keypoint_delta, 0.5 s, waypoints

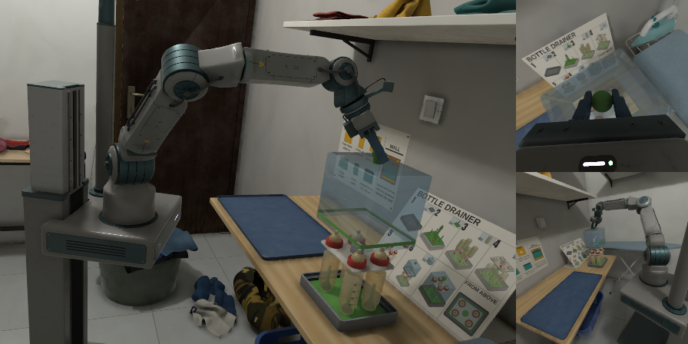R 329 205 946, 61 79 -7, -13 0 -99, 35. Base. Camera 625, 4 29 96, 99 -12 0

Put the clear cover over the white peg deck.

R497630502497499463505499532 B500500500
